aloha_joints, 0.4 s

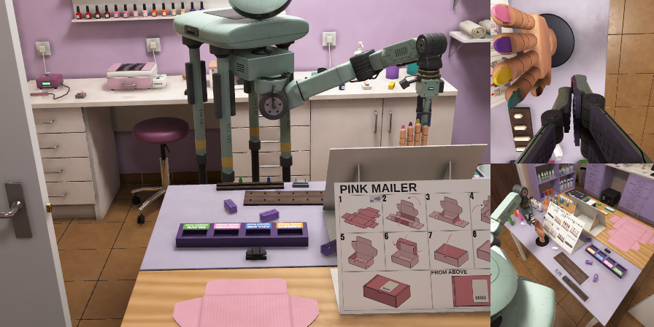R joints -60 111 77 68 74 110 110, 757 220 235, -1 -1 -100, -83 56 1, 1. Torso joints 600. Base. Camera 1973 -1147 830, -80 47 -38, 52 86 -4
[-1.040, 1.937, 1.346, 1.195, 1.285, 1.911, 1.914, 0.01, 0.600, 0.000, 0.000, 0.000]

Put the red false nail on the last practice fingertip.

[-0.860, 1.930, 1.421, 0.916, 1.365, 1.901, 2.051, 0.00, 0.600, 0.000, 0.000, 0.000]
